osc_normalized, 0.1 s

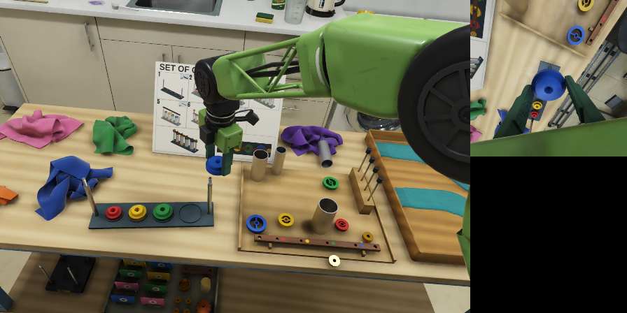R 944 70 197, 0 0 -100, -99 -13 0, 58. Base. Camera 445 346 760, 61 -40 -68, -48 -87 8

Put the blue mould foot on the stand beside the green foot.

[0.030, 0.107, -0.063, -0.006, 0.000, 0.059, 0.08, 0.000, 0.000, 0.000]
